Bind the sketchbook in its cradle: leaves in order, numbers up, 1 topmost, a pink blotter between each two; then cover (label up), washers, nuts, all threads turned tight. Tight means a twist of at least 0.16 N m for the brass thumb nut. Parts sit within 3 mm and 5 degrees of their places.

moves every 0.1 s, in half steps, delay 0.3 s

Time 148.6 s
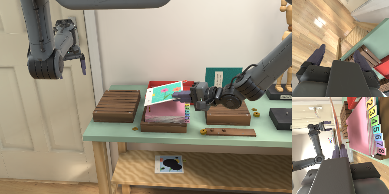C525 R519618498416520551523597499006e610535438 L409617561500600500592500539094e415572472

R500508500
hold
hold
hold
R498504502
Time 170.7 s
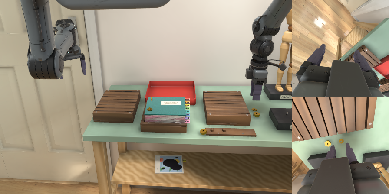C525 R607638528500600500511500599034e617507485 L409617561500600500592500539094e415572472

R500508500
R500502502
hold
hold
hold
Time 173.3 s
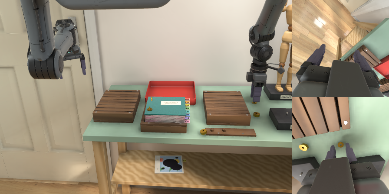C525 R613646544500600500511500599034e606517498 L409617561500600500592500539094e415572472

R498518500
R500522500
R500518500
R500508500
R502502500
R502502500500500498466
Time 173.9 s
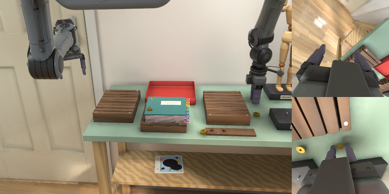C525 R613650544500600500511500599034e604520499 L409617561500600500592500539094e415572472

hold
hold
hold
R500502500500500500500
hold
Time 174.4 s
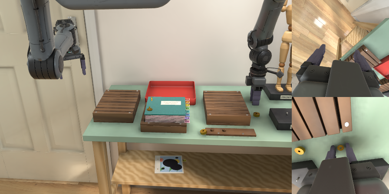C525 R613651544501600500511500599032e604521499 L409617561500600500592500539094e415572472

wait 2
R500494498
R496480499
R483460496e525462491
R467446492e531450486
R440438487e532450480
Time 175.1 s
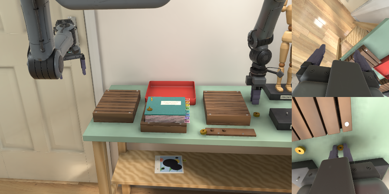C525 R613650544501600500511500599020e604521499 L409617561500600500592500539094e415572472

R417438480e528456480
R402438476e522464483
R396442475e511472495
R390450477500500500500
R386460478
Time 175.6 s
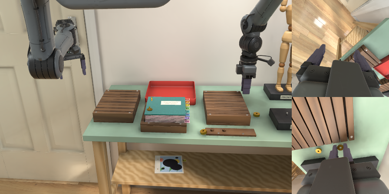C525 R598634541501600500511500599020e612509495 L409617561500600500592500539094e415572472

R382474478
R380486479e465512547
R376490479
R377490481
R378492479
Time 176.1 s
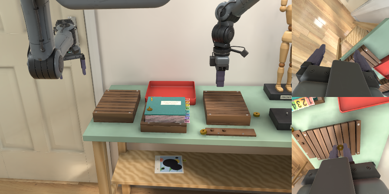C525 R567623534501600501511499599020e611505497 L409617561500600500592500539094e415572472

R378494477e429526561
R378492479e419526560
R379492481e410526558
R379494481
R383494480
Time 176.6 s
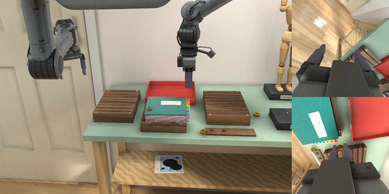C525 R533621528501600501511499599020e596512512 L409617561500600500592500539094e415572472

R399496482
R422502488
R455506494
R481510496
R496508499
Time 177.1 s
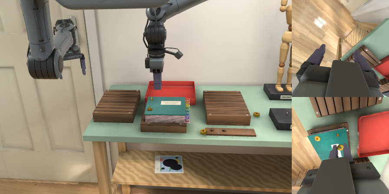C525 R502619524501600500511499599020e571519525 L409617561500600500592500539094e415572472

R500506500500500502500
hold
hold
hold
hold
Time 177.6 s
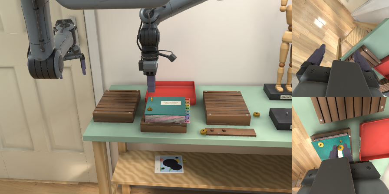C525 R498621523500600500511500599020e565522526 L409617561500600500592500539094e415572472

hold
R500500502
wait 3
R498516502
R497530504e488510499
R498534502
R500532500
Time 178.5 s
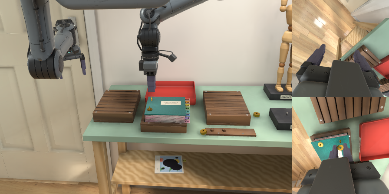C525 R498621523500600500511499599020e565522526 L409617561500600500592500539094e415572472

R502526500
R500520500
R500520500
R500520500
R500512500
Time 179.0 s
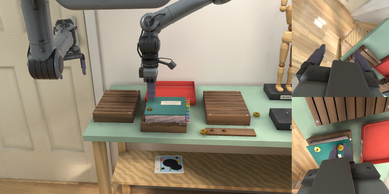C525 R498629524500600500511500599020e563525525 L409617561500600500592500539094e415572472

hold
hold
R500500500
hold
hold
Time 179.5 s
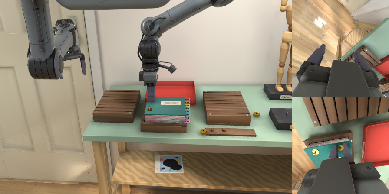C525 R498633524500600500511500599021e563527524 L409617561500600500592500539094e415572472

hold
R500500500500500500510
R500500500500500500509
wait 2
R500498500
R500492500
R502482500
R511468493
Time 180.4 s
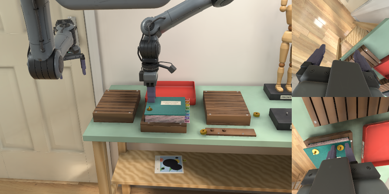C525 R498633524500600500511500599030e563527524 L409617561500600500592500539094e415572472

R526462479500496498510
R547468460500492498500
R567478443500490500500
R586490431500488500500e581484470
R593500424500486500500e586486459
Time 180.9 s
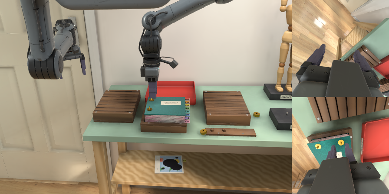C525 R501626521501600501510499599030e566524524 L409617562500600500592500539094e415572472

R593508422500486500500e588490447
R589516422500486500500
R587526421498484500500e590504414
R579534426498484500500e588514394
R567544437500488500500e570516397
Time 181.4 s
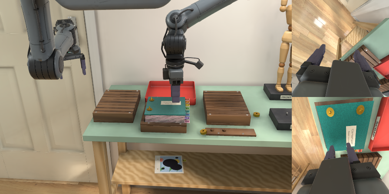C525 R523624503501600501498499600040e588520515 L409617561500600500592500539094e415572472

R549552456500492500500e542516420
R527556476500494500500e517524445
R509554491e501528472
R502546498
R500532500
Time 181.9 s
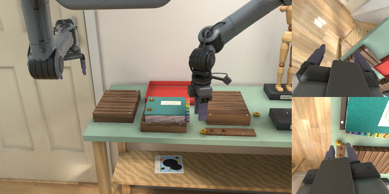C525 R543634485501600500487500599040e608523490 L409617561500600500592500539094e415572472

R500518502
R500508500
hold
hold
R500506500
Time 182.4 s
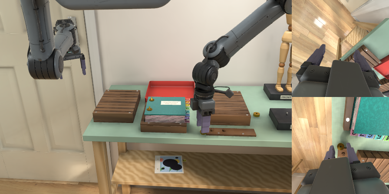C525 R544645484501600500485500599040e607529487 L409617561500600500592500539094e415572472

R500512500
R500518500
R500520502
R500516500
R500510500500500500479
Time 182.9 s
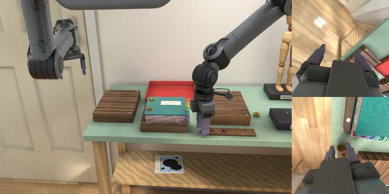C525 R544647484501600500485500599040e607530487 L409617561500600500592500539094e415572472

hold
hold
hold
R500500500
hold
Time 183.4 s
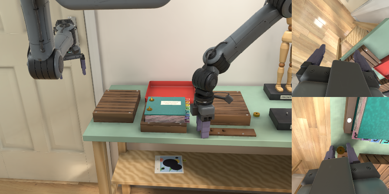C525 R544650484501600500485500599040e605531487 L409617561500600500592500539094e415572472

R500498500
R500490500
R498478500500496500492
R496462499500482502500
R492452499500462502500
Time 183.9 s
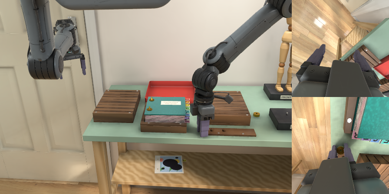C525 R544650484501600500485500599025e605531487 L409617561500600500592500539094e415572472

R488448498502436504500e514476498
R479448497505412505500e517480490
R477452493505398505500e514480496
R475454495505392505500e508482501
R473454497505390505500e505484507
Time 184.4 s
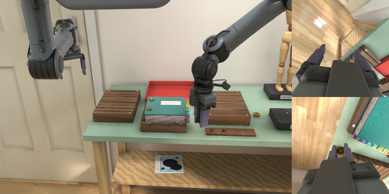C525 R542638483498600501450498586025e609526487 L409617562500600500592500539094e415572472

R474458499505390505500
R467468506504390503500
R460480515504390501500
R453488524504390500500e433500591
R451492530504390498500e416496599
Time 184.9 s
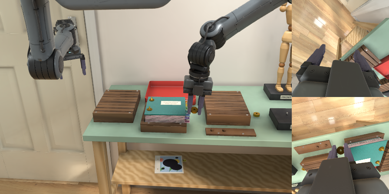C525 R535626482491600500400491501025e610521489 L409617561500600500592500539094e415572472

R452494532505392495500
R449496530506392497500
R449494530504392498500
R452492532504392498500
R451490528504390500500
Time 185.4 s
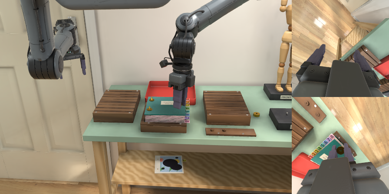C525 R521623490495600497450495414025e592520512 L409617562500600500592500539094e415572472

R455490524504390500500e417470547
R457488524504390500500
R457484524502390500500
R458484521502392500500
R460486521502394500500
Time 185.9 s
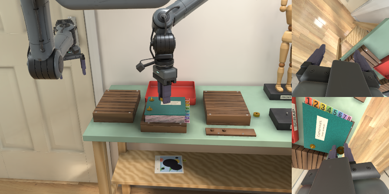C525 R508621497500600498550498413025e569515528 L409617561500600500592500539094e415572472

R464490517500406500500
R471494514500426500500
R483502510500454502500
R492508503500478502500
R498508502
